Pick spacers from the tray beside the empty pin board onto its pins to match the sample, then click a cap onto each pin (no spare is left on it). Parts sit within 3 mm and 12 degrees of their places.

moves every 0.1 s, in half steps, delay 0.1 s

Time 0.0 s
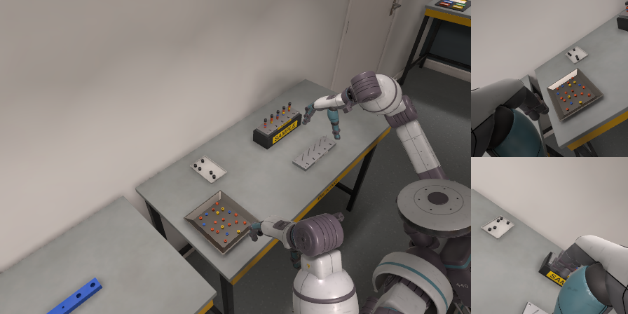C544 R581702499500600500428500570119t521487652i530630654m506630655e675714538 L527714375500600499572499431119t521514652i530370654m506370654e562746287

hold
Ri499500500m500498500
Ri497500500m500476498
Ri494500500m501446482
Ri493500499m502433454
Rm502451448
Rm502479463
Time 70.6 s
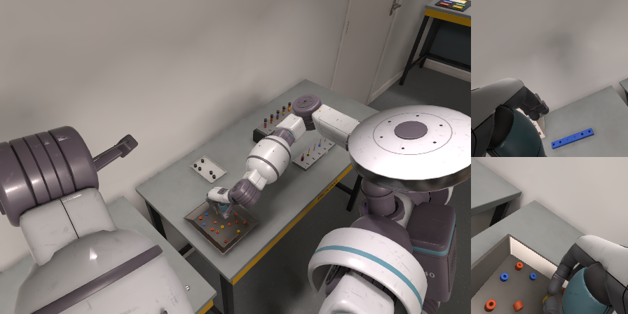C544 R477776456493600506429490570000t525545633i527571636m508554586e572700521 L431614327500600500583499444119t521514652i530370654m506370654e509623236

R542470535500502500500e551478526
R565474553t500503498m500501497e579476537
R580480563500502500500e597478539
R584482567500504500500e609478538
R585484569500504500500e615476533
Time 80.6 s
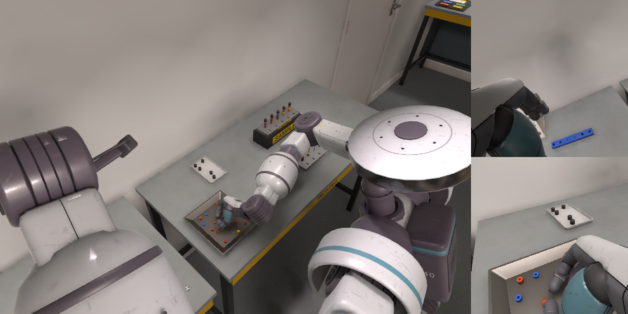C544 R476778444444581485487509599003t524541633i527575635m508554592e576718517 L431614327500600500583499444119t521514652i530370654m506370654e509623236

R496516498e505518495
Re510516497
hold
hold
hold
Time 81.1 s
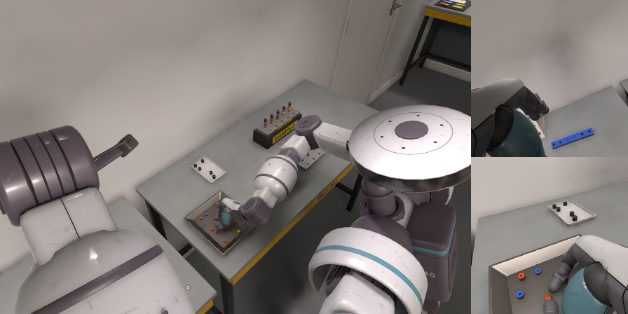C544 R475780444443581485487510599003t524541633i527575635m508554592e577721515 L432614327500600500583499444119t521514652i530370654m506370654e509623236

Rt500503500i500497500
Rt500505500i501495500
hold
Rt500504500i501495500
Rt500500499i500499499
Rt500501498i500498498m500500497
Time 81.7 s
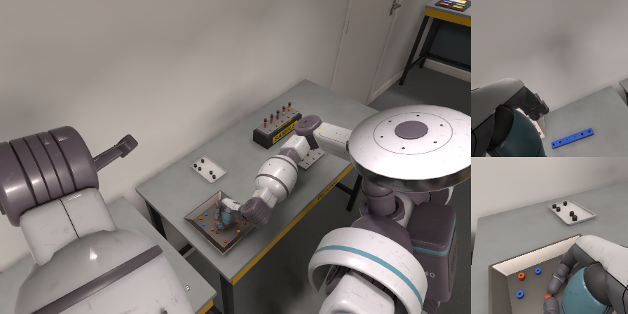C544 R475780444443581485487509599000t524545634i527572635m508554592e577722515 L432614327500600500583499444119t521514652i530370654m506370654e509623236

R500498500t500502498i500498498m500499496
R500490500t500503499i500497499
R502478504t500502500i500498500m500500496
R509468511m500500496
R527464525501498494500e523468525
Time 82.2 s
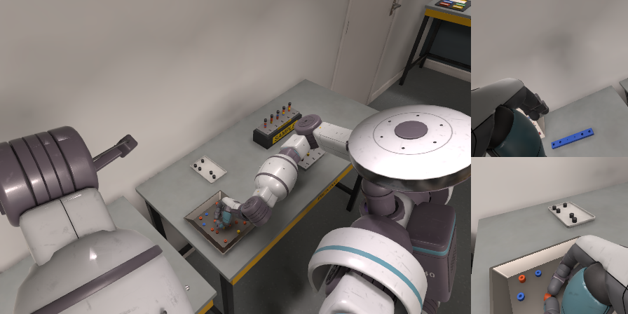C544 R476778444443581485487509599000t524545633i527571635m509554588e577721516 L431614327500600500583499444119t521514652i530370654m506370654e509623236

R550466545503494488500m500501498e545452539
R566468561504490479500e566444547
R574472568505488473500e574440546
R575476572506488469500t500503499i500498499e575438541
R577480574508488469500i501497499e577440535
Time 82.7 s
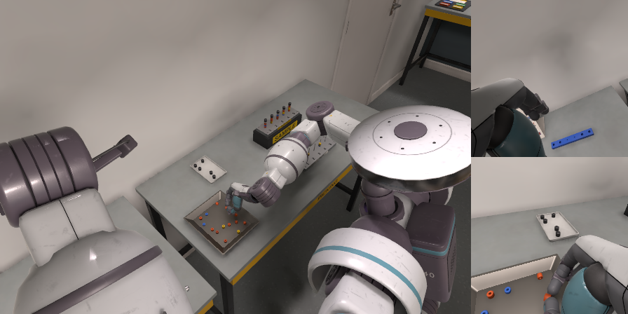C544 R490769456456588484482509598000t524545633i527571635m509555584e590709526 L432614327500600500583500444119t521514652i530370654m506370654e509624236

R577482572508488469500t501504498m500500499e578442529
R577484572510486469500i501496498m500500498e577446525
R577484572510486469500m500500497e575450519
R579488573510488467500e572456516
R577488572510488469500e572460510
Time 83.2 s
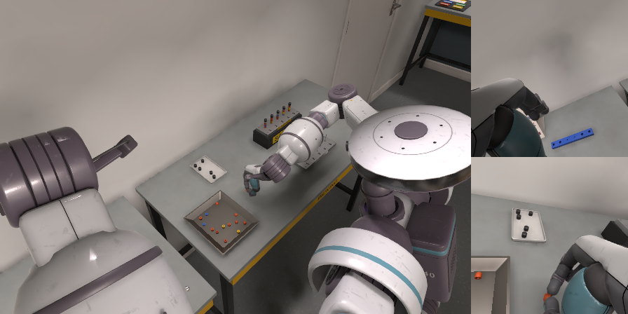C544 R512765476483598489473506596000t524545633i527571636m509555583e612694533 L431614327500600500583499444119t521514652i530370654m506370654e508624236

R577488572512488468500e567464506
R577490572513488470500e567468502
R577492570513488470500e566474500
R575490572515488470500e566478498
R575492572515488470500e564480497
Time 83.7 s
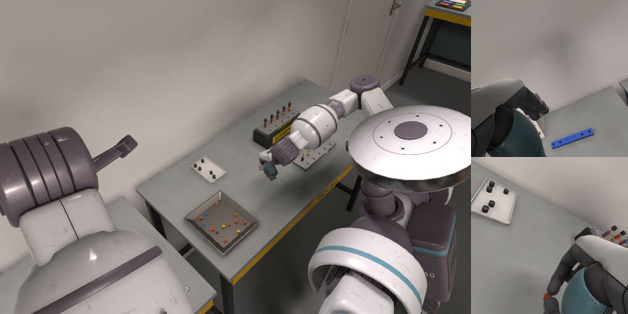C544 R534763496512599500463505593000t524545633i527571636m509555581e632685535 L431614327500600500583499444119t521514652i530370654m506370654e509624236

R577494570515488472500e564484493
R579496569517488472500e563490491
R576494568517488472500e561492489
R576496568517488472500e565492488
R577496570517488474500e567492484
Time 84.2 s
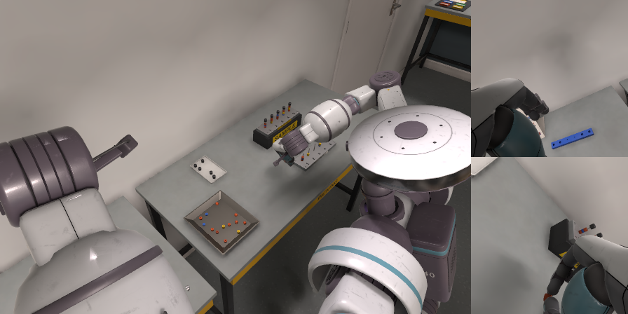C544 R556761516536592516454503589000t524545633i527571636m509555581e650681533 L432614327500600500583500444119t521514652i530370654m506370654e509624236

R579500569519488474500
R579500569519488474500
R578500567519488476500
R578502567519486476500
R578504567521486475500
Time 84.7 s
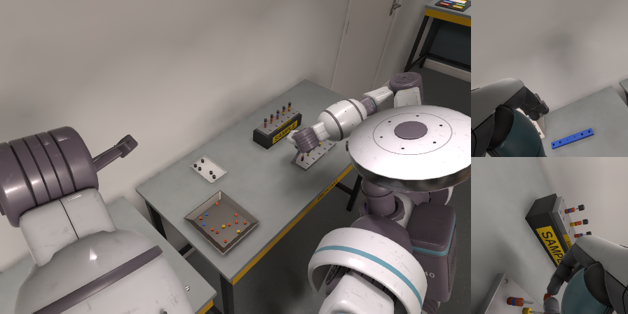C544 R578759536554577535445501583000t524545633i527571636m509555581e669680527 L431614327500600500583500444119t521514652i530370654m506370654e509624236

R576506568520488478500
R574510564516490482500
R563512553513494486500
R542514535507496493500
R522512520
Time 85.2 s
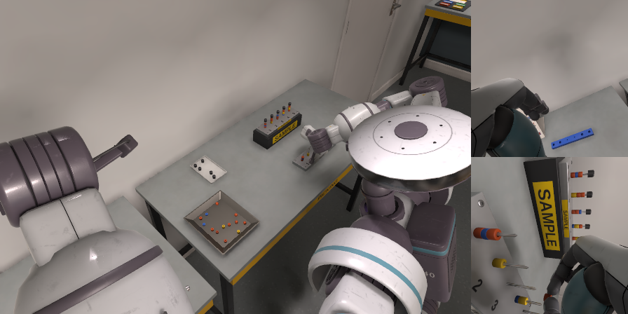C544 R597760552562560550437500578000t524545633i527571636m509555581e686680519 L432614327500600500583500444119t521514652i530370654m506370654e509624236

R509506509t500503499i500497499
Rt500502499m500500502
hold
Rm500500503
R500502498
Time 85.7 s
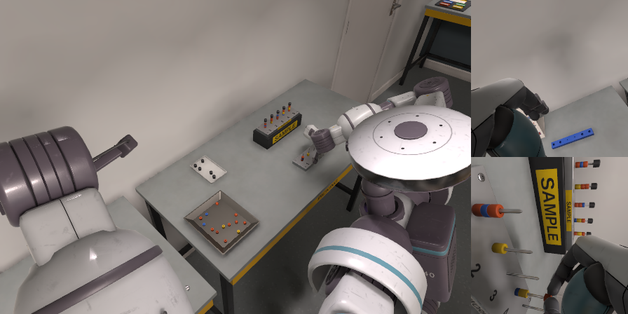C544 R601762556563558552436499577000t524545634i527571636m509555582e688680517 L431614327500600500583499444119t521514652i530370654m506370654e509623236

R500506498
R500512498500500498500
R500518498
R500524500
R500528500
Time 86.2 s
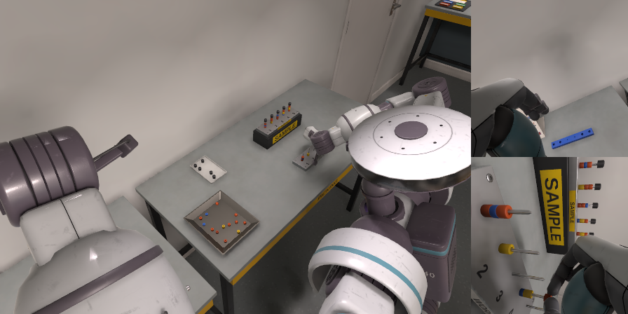C544 R601765556563557552436500577000t524545634i527571636m509555585e687680518 L432614327500600500583499444119t521514652i530370654m506370654e509623236

R500524500
R500512500
hold
hold
Rt500501499i500499499
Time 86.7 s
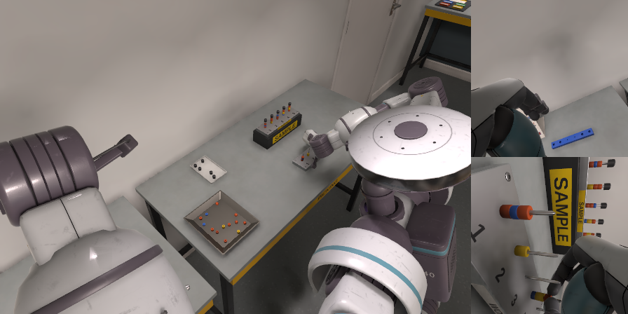C544 R601769556563557552436500577000t524545634i527570636m509555585e685681520 L432614327500600500583499444119t521514652i530370654m506370654e509623236

Rt500499500i500499500
Ri500501500
Rt500499500
Rt500498500i500502500
Rt500498500i500502500
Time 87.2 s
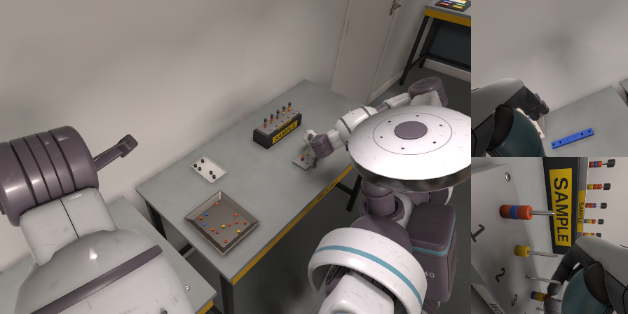C544 R601769556563558552436500577000t524544633i527571636m509555585e685681519 L431614327500600500583499444119t521514652i530370654m506370654e509623236

Rt500497500i499504500m500500503
Rt500498500m500500505
Rt500499500m500500506
Ri500501499m500500503
Ri500500499m500500503
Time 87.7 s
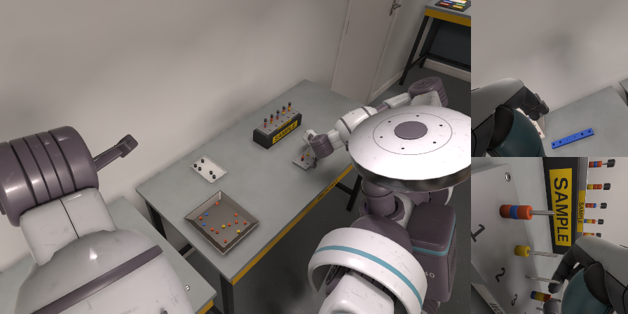C544 R601769556563558552436500577003t524541633i526575636m509555589e685681519 L432614327500600500583499444119t521514652i530370654m506370654e509623236

hold
R500492500m500500502
R500478500
R496466496
R491460493
R474466483498498502500
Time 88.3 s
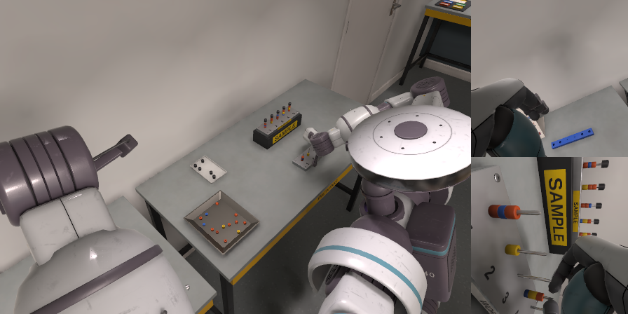C544 R601765556563558552436500577004t524541633i526576635m509554592e686680519 L432614327500600500583499444119t521514652i530370654m506370654e509623236

R448476470496496504500
R426484456495494509500
R415492448491492513500e441498533
R415496446487490514500e439496529
R411496442488488516500
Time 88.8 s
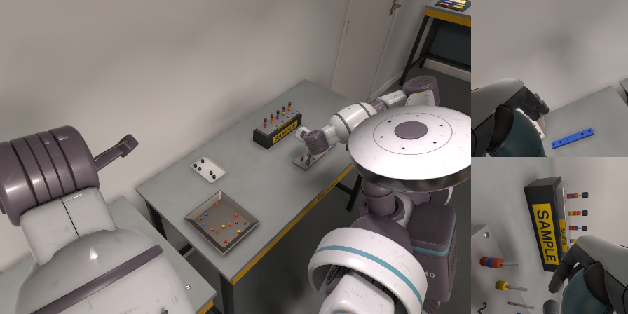C544 R587759547557563553433499574004t524541633i526576635m509554592e678681523 L431614327500600499583499444119t521514652i530370654m506370654e509623236

R412502440488488516500
R417504441488488516500
R416504439486488516500
R418506439486490514500
R420506437486490514500e432498520
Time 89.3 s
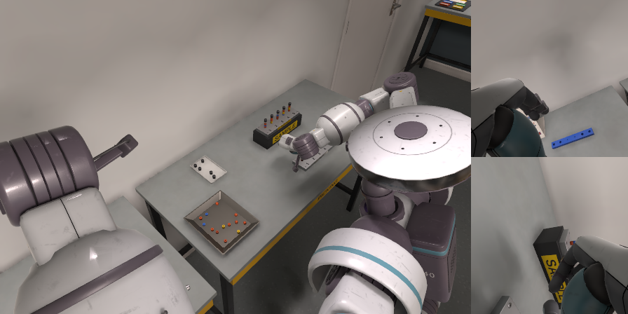C544 R563760530541576550425497566004t524541633i526576635m509554593e661681530 L432614327500600499583499444119t521514652i530370654m506370654e509623236

R422506435486488514500e431498516
R424506434486488514500e437504513
R426510432484488514500e437510509
R427508430484488516500e436508507
R431510428484488514500e436510505
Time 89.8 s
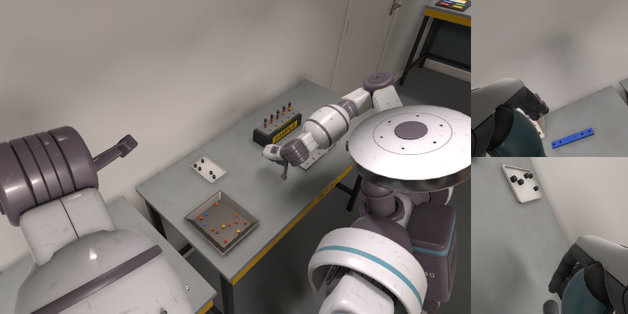C544 R543762514528586544420496559004t524541633i526576635m509554593e642683534 L431614327500600499583499444119t521514652i530370654m506370654e509623236

R431510426484488514500e436514503
R433510423484488514500e436516500
R437512423483488512500e439518499
R436510421483488512500e437518497
R440514420483488512500e439522495
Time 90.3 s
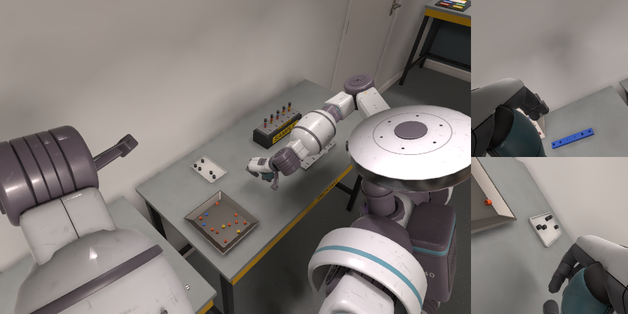C544 R521765491511594532414494550004t524541633i526576635m509554593e623686535 L432613327500600499583499444119t521514652i530370654m506370654e509623236

R442514418483488512500e439524493
R442512418483488512500e441524491
R444512418483488510500e440526487
R444514416483488510500e440530485
R446516414481488510500e442532483
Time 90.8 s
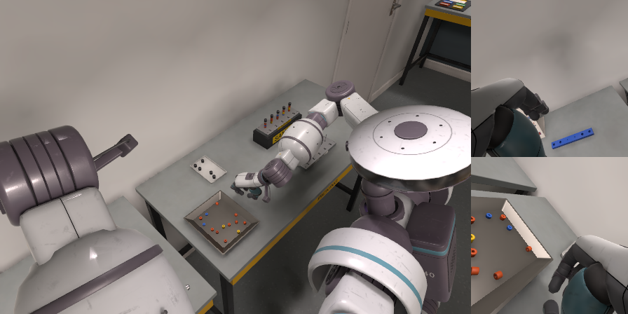C544 R505769468500598518409492542004t524541633i526576635m509554592e605692533 L432613327500600499583499444119t521514652i530370654m506370654e509623236

R448516417483490510500e443532480
R452514421487492510500e441530479
R460514434491494507500e447528478
R472512453494496503500e460522483
R485508474e475512489
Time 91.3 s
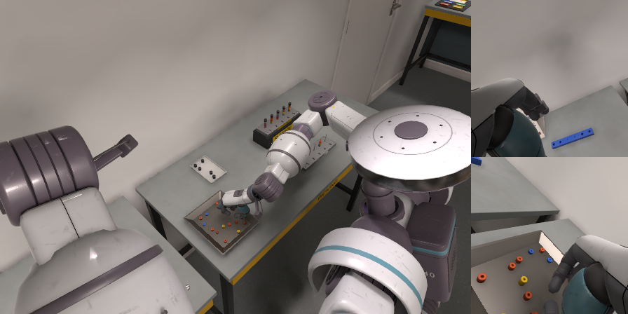C544 R491773446492600505407491535004t524541633i526576635m509554593e588701527 L431614327500600499583499444119t521514652i530370654m506370654e509623236

R495504491498500502500
hold
hold
hold
R498512496
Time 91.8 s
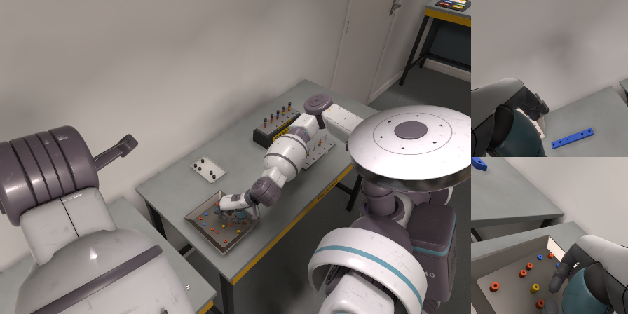C544 R489774442491600503407490535004t524541633i526576635m509554593e585702526 L432613327500600500583499444119t521514652i530370654m506370654e509623236

R497524492
R497526494
R500522498
hold
hold
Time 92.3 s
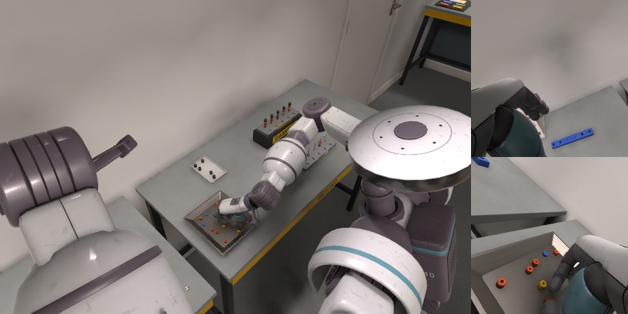C544 R489779441491600503407490535004t524541633i526576635m509554592e585706525 L431614327500600500583499444119t521514652i530370654m506370654e509623236

hold
R500502500
hold
hold
Rt500504500i500497500
Rt500505500i500495500
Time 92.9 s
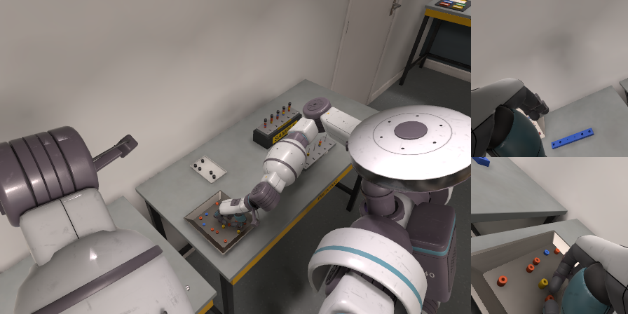C544 R489779441491600503407490535004t524541633i526576635m509554593e585706525 L431614327500600500583499444119t521514652i530370654m506370654e509623236

hold
Rt500504500i500495500
Rt500499499i500499499
Rt501501498i501498498m500500498
Rt501502498i501497498m500499496
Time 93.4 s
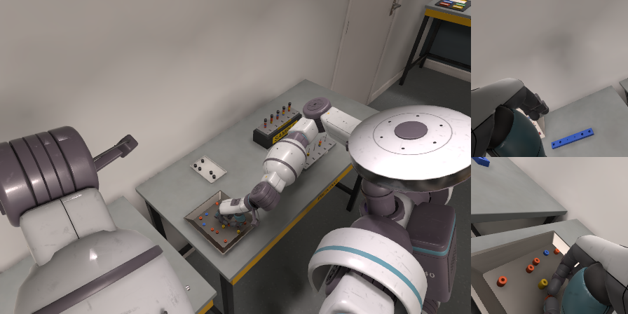C544 R489779441491600503407490535000t524545633i527571635m509554592e585706525 L432614327500600500583499444119t521514652i530370654m506370654e509623236

hold
R500496500t500502500i500499500m500500496
R500488500m500500496
R501480506e503482506
R506474513i500498499m500500498e511476511
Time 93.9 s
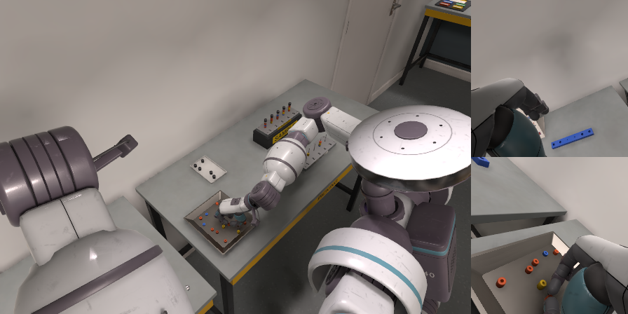C544 R489778441491600503407490535000t524545633i527571635m509554586e585706525 L431614327500600500583499444119t521514652i530370654m506370654e509623236

R516470532500502500500e532474516
R529474557500506500500e559472525
R537476578500510500500e580470529
R544480587500512500500e594472527
R547480591500514500500e600472525
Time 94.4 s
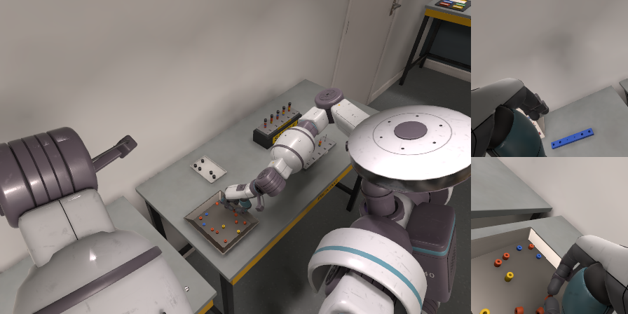C544 R496771455491599504409490540000t524545633i527571635m509554585e597699530 L431614327500600500583499444119t521514652i530370654m506370654e509624236

R549482593500514500500e601470520
R551486591500514498500e600474514
R553486590500516498500e600474508
R557486588500516500500e601474502
R560488586500514500500e604476498
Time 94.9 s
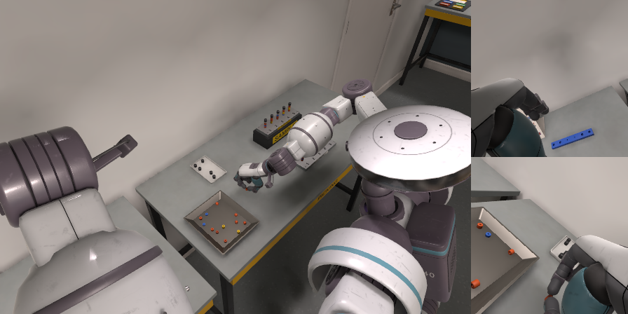C544 R509766480491600504415490552000t524545633i527571635m509554585e624691535 L431614327500600500583500444119t521514652i530370654m506370654e509624236

R564486583502514500500e602478492
R566488581502516500500e599478488
R570488578500516500500
R573490576500516498500
R579490571500516498500
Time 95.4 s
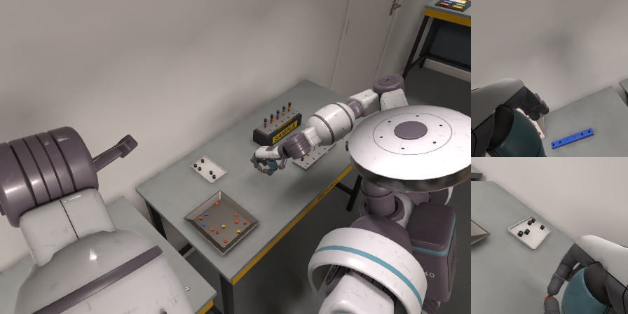C544 R528763503492599506423490563000t524545633i527571635m509554585e653685532 L431614327500600500583500444119t521514652i530370654m506370654e509624236

R580492567500514500500
R582492565502514500500
R586492560502516500500
R589492556500516500500
R589494554500514498500
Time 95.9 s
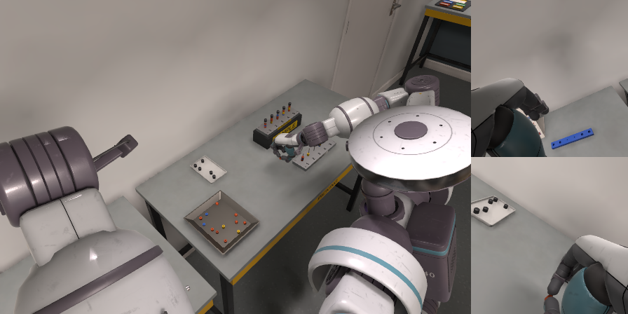C544 R548761519493599507432490572000t524545633i527571635m509554585e680680522 L432614327500600500583500444119t521514652i530370654m506370654e509624236

R591496554500514498500
R593498552500514500500e586482440
R590500548500514500500e577488439
R586502544500512500500e571490439
R571508536500508500500
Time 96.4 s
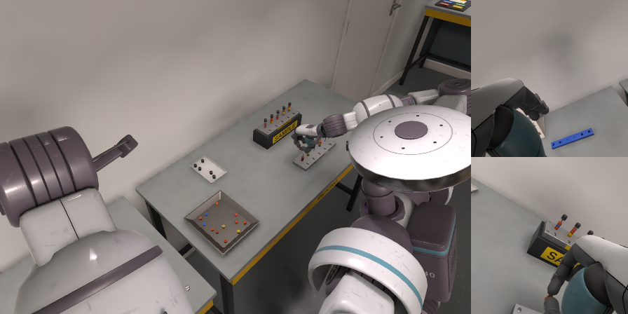C544 R575760534494600508443490581000t524545633i527571635m509554585e703675507 L432614327500600500583500444119t521514652i530370654m506370654e509624236

R549512526500504500500
R526512515
R509506505
hold
hold
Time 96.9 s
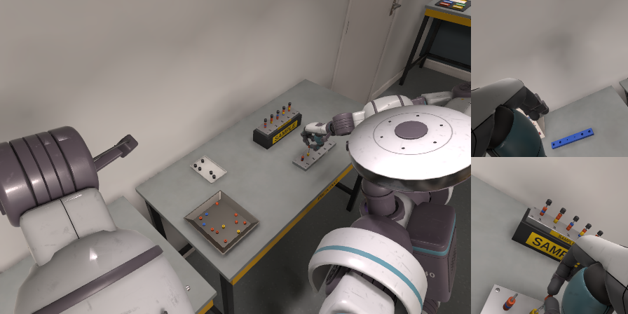C544 R584762539494600508445490583000t524545633i527571635m509554585e712673499 L432614327500600500583499444119t521514652i530370654m506370654e509623236

hold
R502504500500500498500
R502510500
R500514500500500498500
R500514500
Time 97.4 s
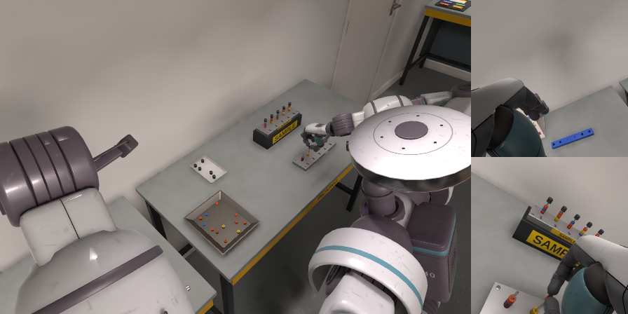C544 R584764539495600508445491583000t524545633i527571635m509554585e711673499 L432614327500600500583499444119t521514652i530370654m506370654e509623236

R500522500
R500530500
R500532500
R502528500
R500518500
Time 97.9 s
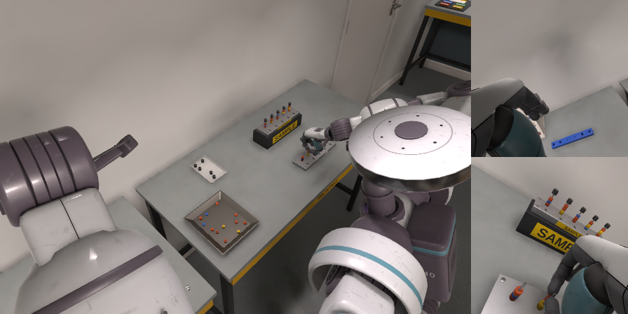C544 R584770539496600508445491583000t524545633i527571635m509554585e709673501 L432614327500600500583499444119t521514652i530370654m506370654e509623236

hold
hold
hold
Ri500499500
Rt500500499i500500501
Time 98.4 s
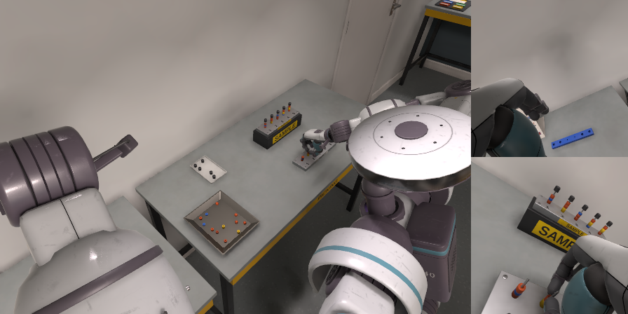C544 R584772539495600508445491583000t524545633i527571635m509554585e708673502 L432614327500600500583499444119t521514652i530370654m506370654e509623236

Rt500499500i500501500
hold
Rt500498500i500502499
Rt500497500i499504500m500500504
Rm500500506
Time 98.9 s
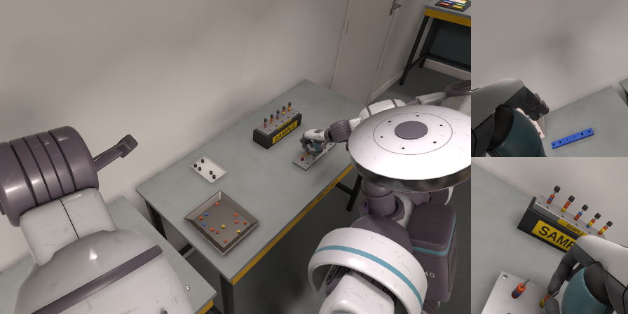C544 R584772539495600508445491583000t524544633i527572635m509554585e708673502 L432614327500600500583499444119t521514652i530370654m506370654e509623236

Rm500500506
Rm500500503
Rm500500502
R500492500
R500476500
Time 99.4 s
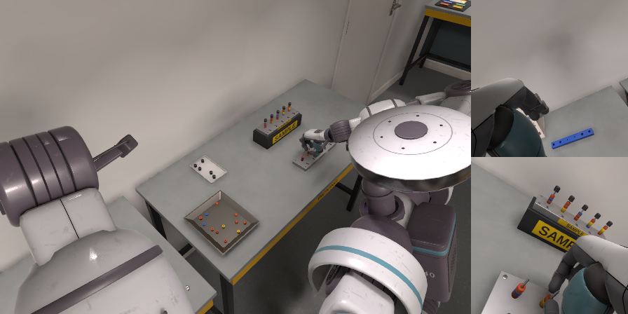C544 R584772539495600508445491583003t524541633i526576635m509554592e708673502 L432614327500600500583499444119t521514652i530370654m506370654e509623236

R498462498
R491456495
R476462487500498500500e495504505
R451474474500492500500e475516523
R427486460500486500500
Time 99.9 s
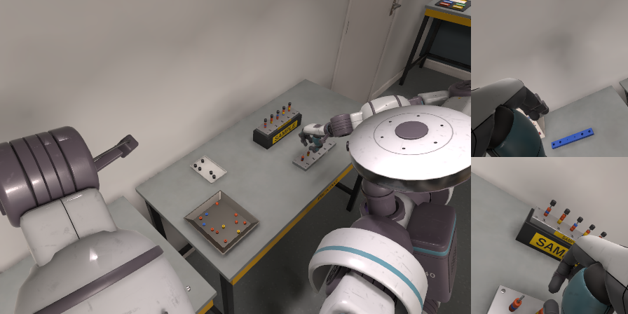C544 R581762537495600508444491582003t524541633i526576635m509554592e709673501 L432614326500600500583500444119t521514652i530370654m506370654e509623236

R412492452500482500500
R407496446500480500500m500501501
R407500444500478500500
R411504442500476500500
R410504440500476500500
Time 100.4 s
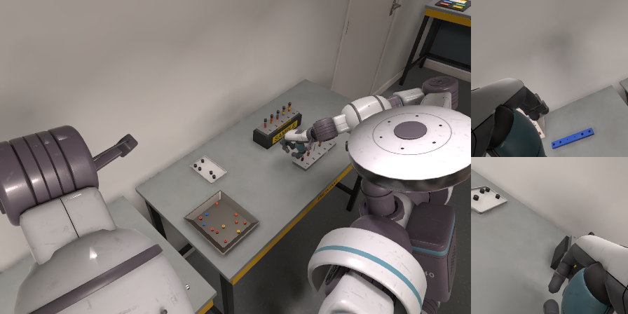C544 R557761523494600507430491571003t524541633i526576635m509555593e693677515 L431614327500600499583499444119t521514652i530370654m506370654e509623236

R412504440500478500500
R412506438498478502500
R414508436498476502500e410514539
R418508433500476500500e403512535
R420508433500478500500e403514532
